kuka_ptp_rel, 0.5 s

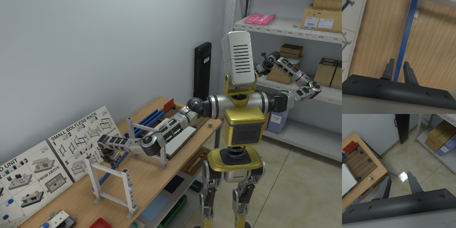R joints 77 66 -51 111 -98 87 22, 489 -283 1179, 52 19 -84, 34 -94 0, 44. L joints 120 130 -118 65 -96 79 -91, 60 693 874, 14 -9 -99, -51 -86 1, 26. Torso joints 483. Base. Camera -1044 420 1943, 83 -5 -55, -9 -100 -3

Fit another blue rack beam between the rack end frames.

R: PTP_REL {A1 -0.15, A2 0.13, A3 -0.01, A4 0.10, A5 -0.02, A6 -0.17, A7 -0.01}
L: PTP_REL {A1 -3.68, A2 1.09, A3 6.52, A4 5.19, A5 -0.12, A6 3.64, A7 2.88}
L: GRIP(26.3)
SET_torso({t1 0.9})
